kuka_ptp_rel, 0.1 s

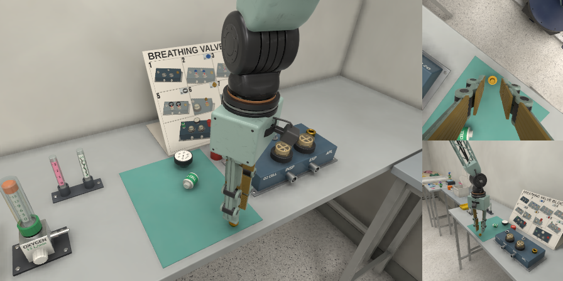R joints 10 36 118 0 25 140, 685 -120 60, 0 0 -100, -50 87 0, 33. Torso joints 145. Base. Camera 367 147 512, 70 -43 -57, -50 -86 4

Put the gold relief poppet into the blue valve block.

PTP_REL {A1 0.01, A2 0.65, A3 0.14, A4 0.01, A5 -0.81, A6 -0.02}
